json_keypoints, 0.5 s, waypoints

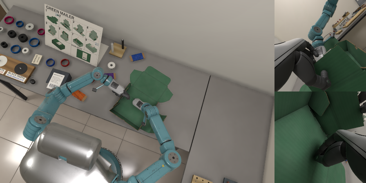R 554 -26 17, 32 2 -95, 5 100 4, 0, tips 13 41 123, 19 50 122, 4 51 122. L 502 58 124, 5 -49 -87, -9 86 -49, 31, tips 16 -15 107, 16 -78 107, 6 -45 76. Base. Camera 146 -209 1381, 32 17 -93, 58 -81 5
{"right": {"points": [515.3, -28.8, 130.0, 553.7, -36.5, 16.2, 554.6, -16.5, 16.9], "thumb": [13.3, 41.5, 123.0], "index": [19.3, 49.7, 122.4], "middle": [4.1, 50.6, 122.3]}, "left": {"points": [495.5, 117.3, 228.2, 499.6, 80.3, 111.3, 504.2, 36.4, 136.4], "thumb": [16.0, -15.4, 107.0], "index": [15.9, -77.8, 107.4], "middle": [5.9, -44.5, 75.8]}, "base": [0.0, 0.0, 0.000]}

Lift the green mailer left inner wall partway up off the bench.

{"right": {"points": [515.6, -29.9, 116.9, 552.3, -38.5, 2.5, 553.2, -18.4, 3.1], "thumb": [21.6, 49.2, 120.9], "index": [19.2, 52.6, 124.0], "middle": [3.9, 50.1, 122.1]}, "left": {"points": [496.3, 107.8, 217.3, 501.2, 61.7, 104.0, 505.8, 21.8, 130.7], "thumb": [15.7, -16.1, 106.1], "index": [15.9, -77.6, 107.4], "middle": [6.0, -43.4, 74.5]}}
